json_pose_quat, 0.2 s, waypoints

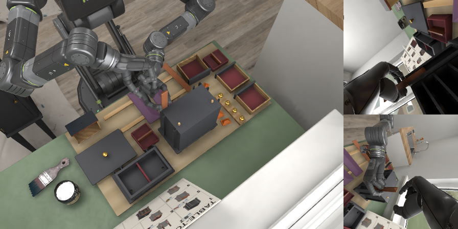R 571 -116 1124, 57 0 -82, -1 100 0, 20, tips 15 22 124, 15 71 126, 6 44 74, -10 40 66, -21 39 60. L 588 -70 1007, 100 0 -3, 1 100 4, 20, tips 15 -29 124, 24 -64 125, 6 -63 125, -10 -41 58, -21 -39 53. Base. Camera 967 -325 1887, -34 26 -90, 59 81 1
{"right": {"position": [0.571, -0.116, 1.124], "rotation": [0.300, -0.005, 0.954, 0.000], "gripper": 0.020, "thumb": [0.015, 0.022, 0.124], "index": [0.015, 0.071, 0.126], "middle": [0.006, 0.044, 0.074], "ring": [-0.010, 0.040, 0.066], "little": [-0.021, 0.039, 0.060]}, "left": {"position": [0.588, -0.070, 1.007], "rotation": [0.696, 0.016, 0.718, 0.012], "gripper": 0.020, "thumb": [0.015, -0.029, 0.124], "index": [0.024, -0.064, 0.125], "middle": [0.006, -0.063, 0.125], "ring": [-0.010, -0.041, 0.058], "little": [-0.021, -0.039, 0.053]}, "base": [0.000, 0.000, 0.000]}

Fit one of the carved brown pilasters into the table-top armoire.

{"right": {"position": [0.574, -0.079, 1.109], "rotation": [0.301, -0.005, 0.954, -0.001], "middle": [0.006, 0.043, 0.074], "ring": [-0.010, 0.041, 0.066], "little": [-0.021, 0.039, 0.059]}, "left": {"position": [0.588, -0.069, 1.008], "gripper": 0.005, "thumb": [0.016, -0.039, 0.122], "index": [0.023, -0.059, 0.124], "middle": [0.006, -0.059, 0.124], "ring": [-0.010, -0.040, 0.058], "little": [-0.020, -0.040, 0.053]}}
